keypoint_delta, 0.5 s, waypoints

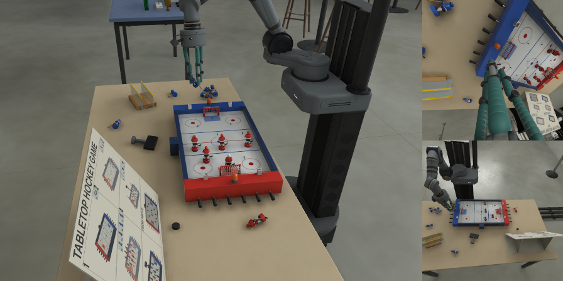R -50 577 1312, 8 98 -19, 98 -11 -16, 29. Base. Camera 739, 1 55 83, 100 -1 0

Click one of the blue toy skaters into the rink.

R551503454430469460403478430
